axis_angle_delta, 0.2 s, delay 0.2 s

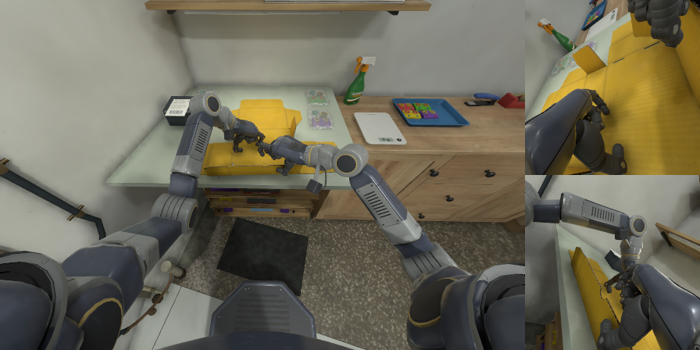R 483 -12 67, 26 44 -86, 43 74 51, 34, tips 16 13 109, 15 81 110, 6 43 74, -10 40 66, -21 39 60. L 608 62 2, 1 -1 -100, -47 88 -1, 33, tips 16 -13 109, 15 -80 110, 6 -43 74, -10 -40 66, -21 -39 60. Base. Camera 104 1 507, 60 1 -80, 2 -100 0

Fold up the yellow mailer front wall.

right position: 2.0 0.2 0.2; rotation: 0.03 0.03 1.00 2.7; gripper: 3.4; thumb: -0.1 0.1 0.0; index: 0.0 0.0 0.1; middle: 0.0 0.1 0.0; ring: 0.0 0.0 0.0; little: 0.0 0.0 0.0
left position: -0.2 0.1 -1.5; rotation: 0.35 0.93 0.08 1.1; gripper: 3.8; thumb: 0.3 0.2 0.2; index: -0.1 -0.3 0.2; middle: 0.0 0.0 0.0; ring: 0.0 0.0 0.0; little: 0.0 0.0 0.0
base: 0.0 0.0 0.0
